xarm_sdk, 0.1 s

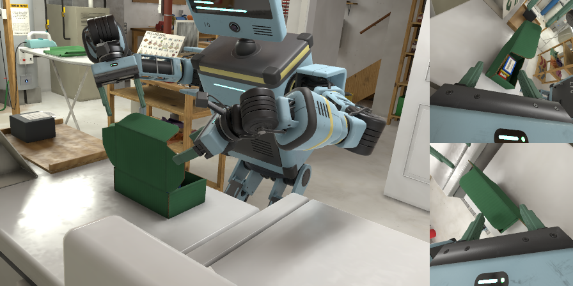R 598 -14 248, 5 50 -86, 84 -49 -23, 77. L 607 217 206, 6 -82 -57, -90 -30 33, 76. Base. Camera 1234 807 517, -73 -60 -33, -65 76 7
right.set_servo_cartesian([598.1, -13.7, 248.1, -164.8, -26.4, 53.1])
right.set_gripper_position(592)
left.set_servo_cartesian([607.2, 217.4, 205.8, 150.0, -48.6, -48.2])
left.set_gripper_position(588)
base.move(0.0, 0.0, 0.0)

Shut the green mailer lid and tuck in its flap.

right.set_servo_cartesian([604.3, -28.0, 246.2, -159.9, -22.3, 44.6])
right.set_gripper_position(751)
left.set_servo_cartesian([608.5, 225.0, 214.5, 147.4, -41.2, -41.3])
left.set_gripper_position(754)
